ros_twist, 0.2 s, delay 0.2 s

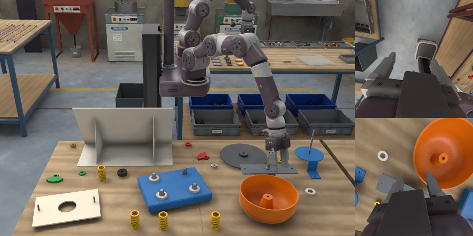R 353 -648 123, 12 -32 -94, -79 -61 11, 60. L 400 301 333, 0 0 -100, 0 -100 0, 94. Base. Camera -109 -1802 914, 5 89 -45, 100 -5 2

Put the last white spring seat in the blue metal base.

right_twist: {linear: {x: 0.215, y: -0.019, z: -0.069}, angular: {x: -0.06, y: -0.24, z: -0.01}}
right_gripper: {position: 0.060}
left_twist: {linear: {x: 0.000, y: 0.000, z: 0.000}, angular: {x: 0.00, y: 0.00, z: 0.00}}
left_gripper: {position: 0.094}
cmd_vel: {linear: {x: 0.000, y: 0.000}, angular: {z: 0.00}}
